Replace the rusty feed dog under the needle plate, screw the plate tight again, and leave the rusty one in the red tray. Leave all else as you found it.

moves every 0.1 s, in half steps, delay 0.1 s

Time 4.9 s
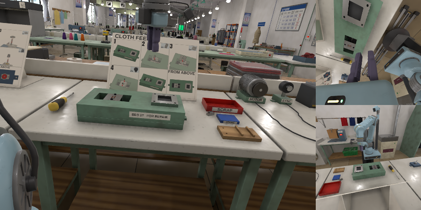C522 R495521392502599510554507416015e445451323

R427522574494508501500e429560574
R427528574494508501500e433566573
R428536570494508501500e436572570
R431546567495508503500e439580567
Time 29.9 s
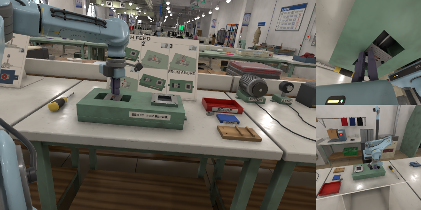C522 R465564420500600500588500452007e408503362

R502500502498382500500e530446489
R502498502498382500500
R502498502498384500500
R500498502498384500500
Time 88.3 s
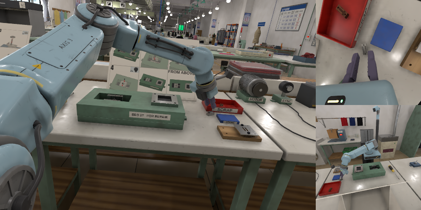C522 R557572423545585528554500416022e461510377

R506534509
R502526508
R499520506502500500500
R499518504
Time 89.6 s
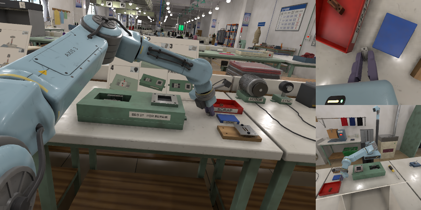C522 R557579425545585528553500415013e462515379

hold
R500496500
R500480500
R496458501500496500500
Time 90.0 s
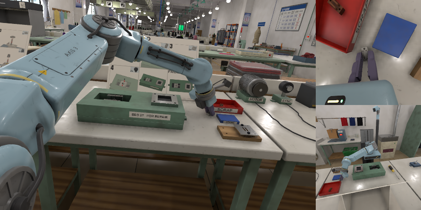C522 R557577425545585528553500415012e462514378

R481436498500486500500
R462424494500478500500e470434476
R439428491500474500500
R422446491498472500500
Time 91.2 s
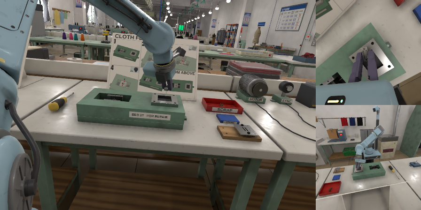C522 R510555419523585548590499457012e437478356

R401502488498474500500e458472460
R401504488498472500500e463472457
R401506488500472500500
R403508489500474500500
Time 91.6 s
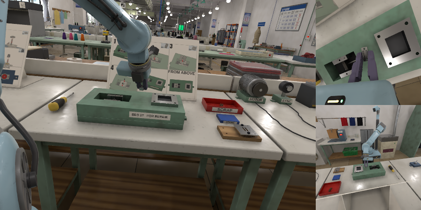C522 R485556416512585552598499479012e426469344

R408512490500474502500
R422516489500476500500
R445518492500482500500
R469518497500490500500
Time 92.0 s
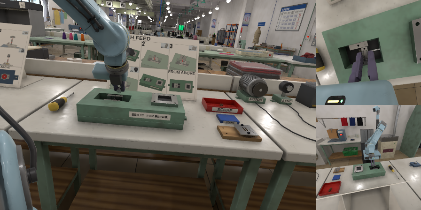C522 R469558414503585553600499495012e423466339

R488514501500494500500
R494508499
hold
hold
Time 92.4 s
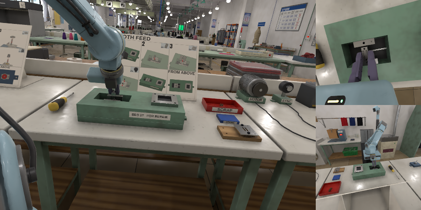C522 R466561413501585553600499498012e422467339

R500500500
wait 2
R496514501
R494526501
R496526501
R500516498
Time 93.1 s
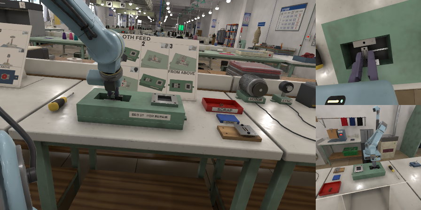C522 R465565414502585553600499498012e421469342

R500510498
R500510500
hold
hold
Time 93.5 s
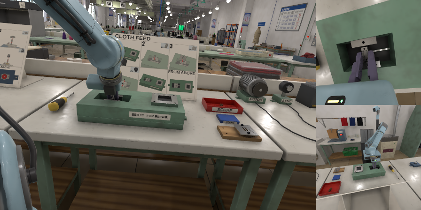C522 R466567413501585553600499498012e421470343

hold
R500502500
R500504500
hold
R500504500498500500500
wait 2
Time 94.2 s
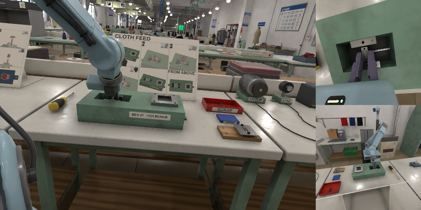C522 R466567413501585553600500498012e421470343

R500500500500500500500
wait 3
R500500500500500500531
hold
hold
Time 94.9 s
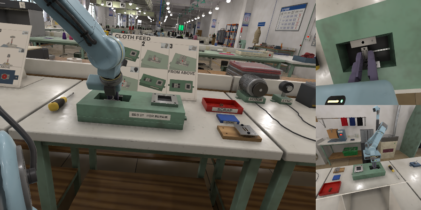C522 R466567413501585553600500498017e421470343

hold
hold
hold
hold
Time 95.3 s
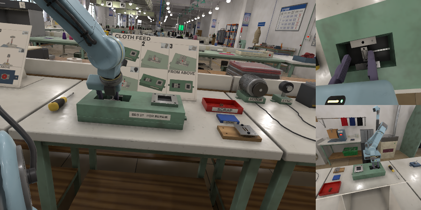C522 R466567413501585553600500498044e421470343

R502502502
R504502501
R504488499
R504470499
R521460495502500500500
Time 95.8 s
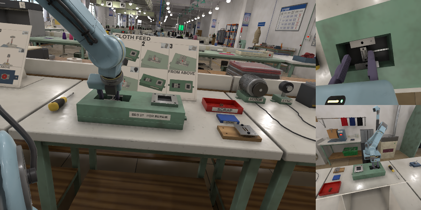C522 R466564413501585553600500498044e422468341

R547460491504500499500
R575466485508500500500
R592478479508500500500
R599486477508500500500
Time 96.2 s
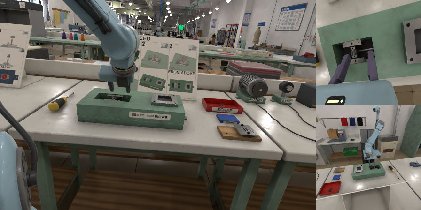C522 R481557410501582557600500498044e432463340

R600490479510500500500
R600494479510500500500
R600496479508500500500
R604498478508500500500e569512523
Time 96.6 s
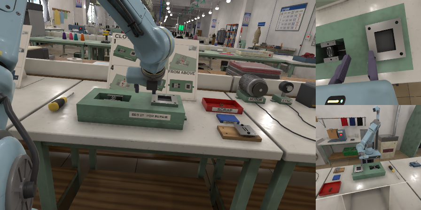C522 R503555406501578563600500498044e448463343

R603498476508500500500e571516523
R601500477508500500500
R602500479510500500500
R602502479510500500500
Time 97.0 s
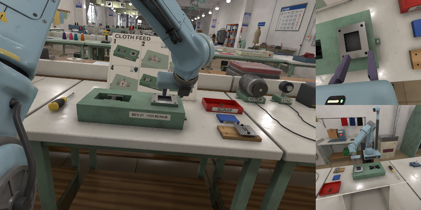C522 R526555401501573568600500499044e464467348

R602502479508500500500
R603502476508500500500
R602504479508500500500
R601506477510500500500
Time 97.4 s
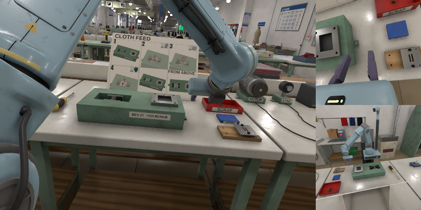C522 R548556396501569573600500499044e482472349

R601510477510500500500
R599512477510500500500
R598516480510500500500e582550498
R592526481508500500500
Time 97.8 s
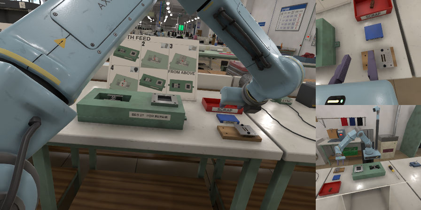C522 R570558391501563578600500499044e502482348

R580532482508502500500
R555532488
R523528495504500499500
R508520500
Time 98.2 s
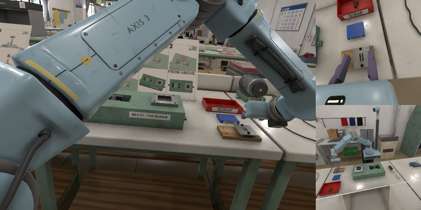C522 R582565389501560580600501499044e513491347

R504512499502500500500
R502504500
hold
R500500500
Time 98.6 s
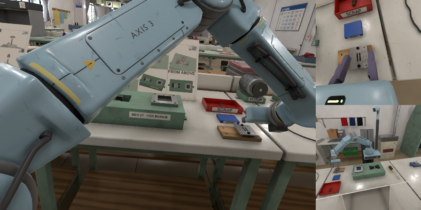C522 R583567388501559581600500499044e514492347

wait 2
R497516505500500500522
R494530512
R494530512
R495524505
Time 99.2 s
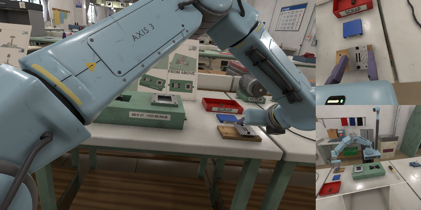C522 R582571390501559581600500499062e515495348

R495520503502502500500
R496516501
R498508500
hold
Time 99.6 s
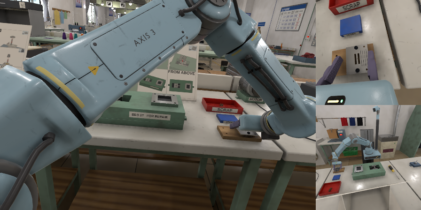C522 R581575391502558581600500498066e515496349

hold
hold
R500500500500500500460
R500500500500500500460
R500500500500500500460
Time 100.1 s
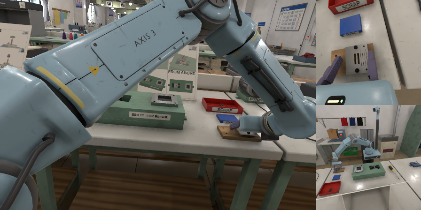C522 R582575391502558581600500498058e515496349

R500500500500500500460
R500500500500500500490
R500500500500500500490
R500490500500500500490
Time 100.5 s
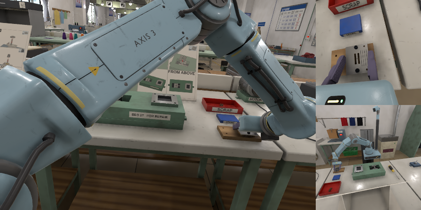C522 R581575391501558581600500498055e515496349

R500472500
R486450501
R463432508
R436432515
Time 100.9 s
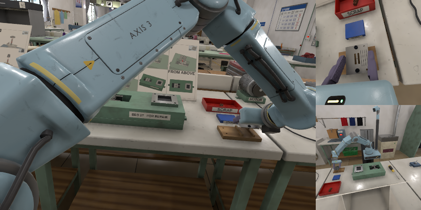C522 R578565391502558581600500498055e510489348

R416446519e421440504
R403462522e415446507
R399476523
R399484523
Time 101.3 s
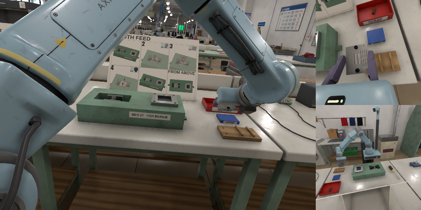C522 R558556396502558581600500498055e492476348

R395488524
R395492524
R395494524
R395498524
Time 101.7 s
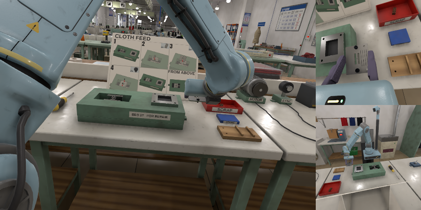C522 R538554400502558581600500498055e480470347

R397498524
R397500524e424482491
R395502524e424486491
R397502524e427488488
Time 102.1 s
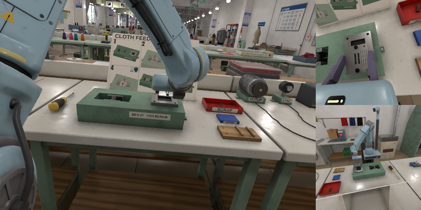C522 R512554406502559581600500498055e459464345

R394502522e427490486
R396504522
R397506524
R399510523500498500500
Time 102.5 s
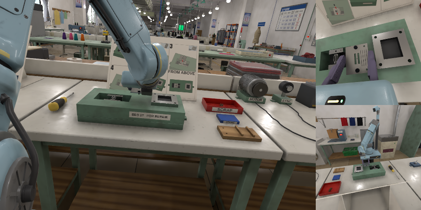C522 R489555411502558581600500498055e443462342

R406514521
R428516517
R453518511
R477514505
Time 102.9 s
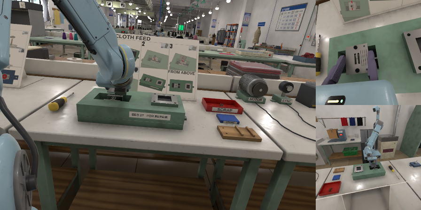C522 R473558415501559581600500498055e432465341

R488508503
R496504501
R498502500
hold
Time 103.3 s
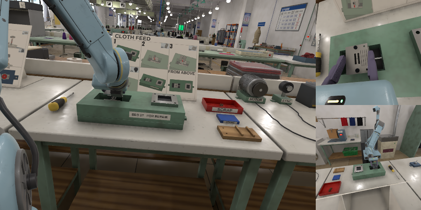C522 R471560415501559581600500499055e431466342

hold
R500500500
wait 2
R500512498500502500500
R502524498
R500522500
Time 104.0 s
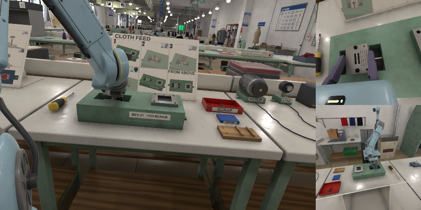C522 R471562415502559581600500498055e430468344

R500514500
R500510500
R502510500
hold
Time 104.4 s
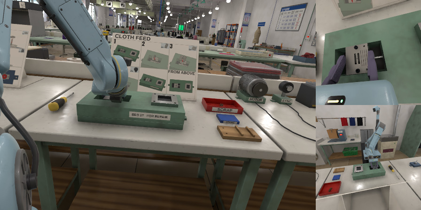C522 R471565415502558581600500498055e429470346

hold
R500500500500500500500
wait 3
R500500500500500500510
R500500500500500500505
hold
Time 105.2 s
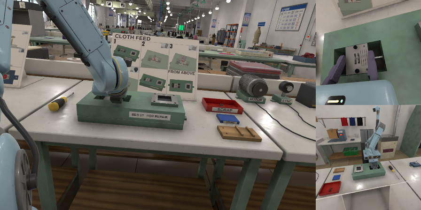C522 R471565415502558581600500498060e429470346

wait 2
R502502500
R504502499498500500500
R504490499498498500500
R502476500498494500500
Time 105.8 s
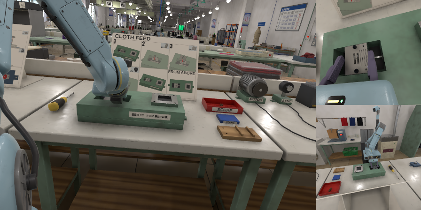C522 R472565415502559581600500498060e430469346

R500476502494478499500
R499486504487460497500
R501492504485450497500
R501492504485446497500e584484497
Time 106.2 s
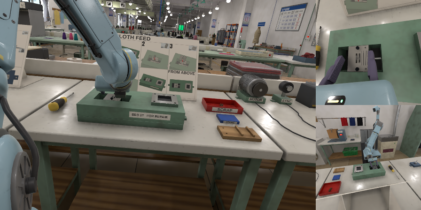C522 R472561416486564575598499519060e442464344

R499492504484444493500e574490500
R501490504484444491500
R498492502484444491500
R498494502483440488500
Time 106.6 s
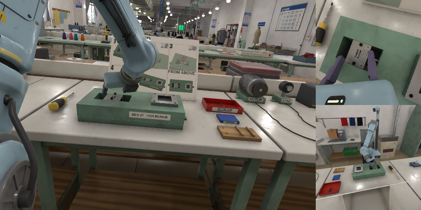C522 R471559416464572559585499552060e452463344

R497494503484434483500
R497494505483430479500
R495494505486422474500
R493492504489412470500
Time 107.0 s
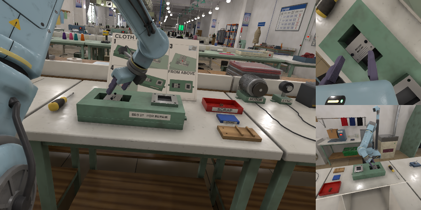C522 R471558417452584524544500590060e458468350

R493492504494402466500
R490496502500400465500
R488498503507398468500
R486498503512396471500
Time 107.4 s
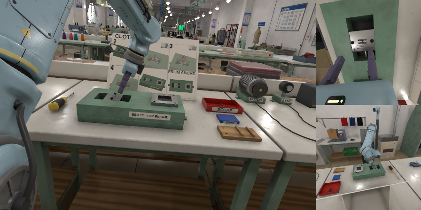C522 R469556417470595492472499596060e455472354

R488500501517398474500
R488500501520396479500
R489500498520394487500e489480478
R491500498517396492500e500478475
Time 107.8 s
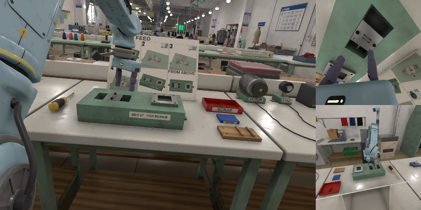C522 R467556418495599492412499548060e452468350

R491498498513396495500
R495498497510394500500
R498500498504392501500
R498500498502396500500
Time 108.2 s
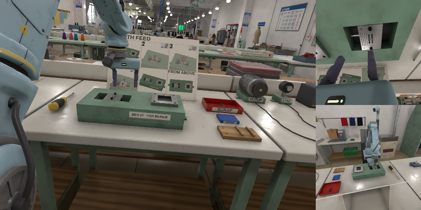C522 R466556417500600499405500468060e458465346

R498500500500396500500
R500500498500394500500
R502500502500392500500
R502500502500392500500
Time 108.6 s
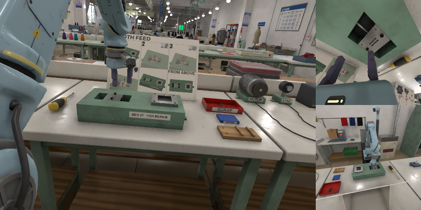C522 R465556417500600499458499409060e465465346

R501500504500396500500
R501500506500394500500
R501500506500400500500
R501500506500408500500
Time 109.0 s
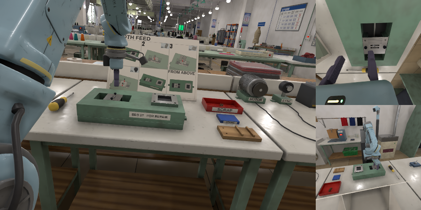C522 R466556418500600499536499407060e471466346

R501500506500424500500
R501500504500448500500
R500500502500468500500
R500500502500484500500
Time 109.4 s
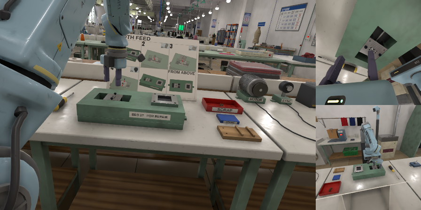C522 R466556419500600500576500436060e475468346

R500502500500494500500
R498500500500498500500
R498500500500498500500
R500500500
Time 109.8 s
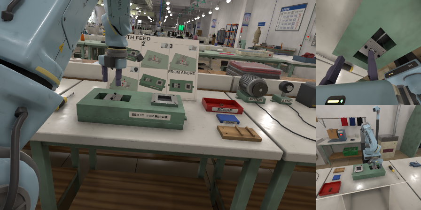C522 R466556419500600500580500440060e475468347

hold
hold
R500514498500500500460
R500528498500500502460
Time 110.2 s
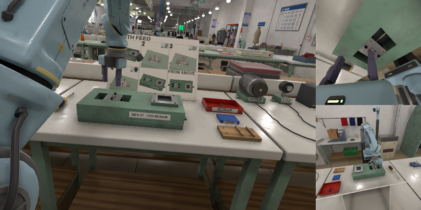C522 R466557419500600500580500440060e475468347

R500532498500500502460
R500526498500500500461
R498520500
R496514501
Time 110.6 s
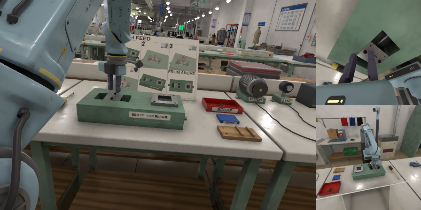C522 R466563419500600500580500440015e476470349

R498508500
hold
hold
hold
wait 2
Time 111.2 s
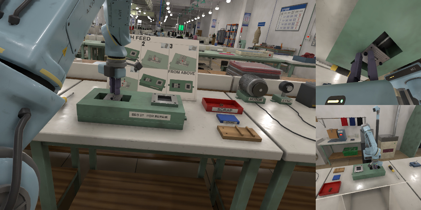C522 R465564419500600500580500440015e476470349

R498500500500508500485
R498500500500522500500
R496500501500558500500
R498500498500594500500
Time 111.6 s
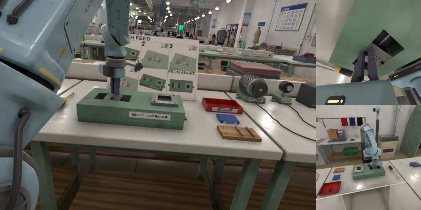C522 R465564419500600500565500424008e474470350

R498500498500608500500
R498500498500608502500e459494501
R498500498500612502500
R498500498498616500500
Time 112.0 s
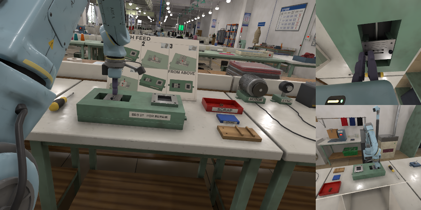C522 R464564419499600500487500401007e466469350

R498500500498618500500
R498500500498618498500
R498500502498614498500
R498500502498616500500
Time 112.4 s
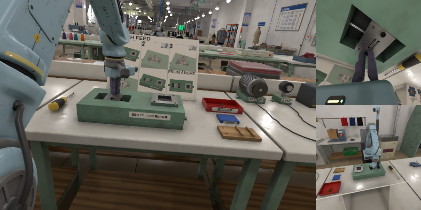C522 R463564419499600500415499448007e457469350

R500500502500616500500
R500500502500616500500
R501500504498618500500
R503500503498616500500
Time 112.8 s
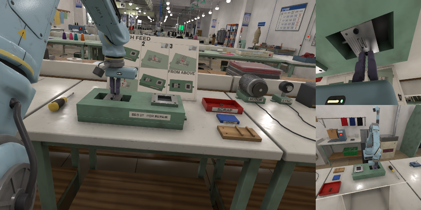C522 R463564420500600500406500533007e449470352

R503500503498616500500e455514508
R504500501498614500500
R504502501500616500500
R506502501500614500500
